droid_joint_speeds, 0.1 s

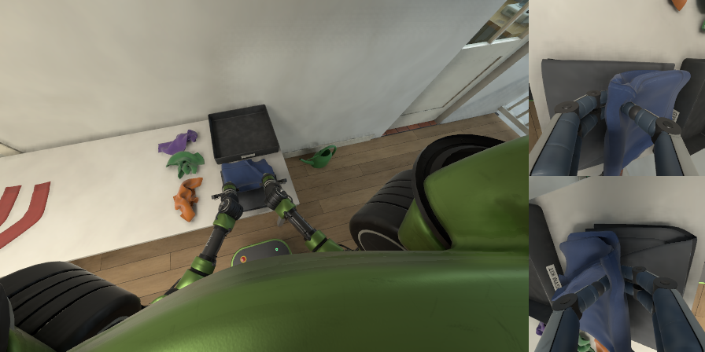R joints -24 -20 104 -44 -33 -129, 450 -126 93, 37 -1 -93, -93 2 -37, 4, tips 0 -11 144, 12 10 146, -12 10 146. L joints -35 -15 100 -50 -40 -120, 453 59 93, 37 0 -93, 93 -2 37, 3, tips 0 10 143, 12 -11 145, -12 -9 145. Torso joints 771. Base. Camera 91 -16 955, 42 -11 -90, -26 -97 0

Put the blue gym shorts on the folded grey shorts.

[0.00, 0.00, 0.00, 0.00, 0.00, 0.00, 1.00, 0.000, 0.000, 0.000, 0.000, 0.000, 0.000, 0.000, 0.000, 0.000, 0.00, 0.00, 0.00, 0.00, 0.00, 0.00, 1.00, 0.000, 0.000, 0.000, 0.000, 0.000, 0.000, 0.000, 0.000, 0.000, 0.000, 0.000, 0.000, 0.00]
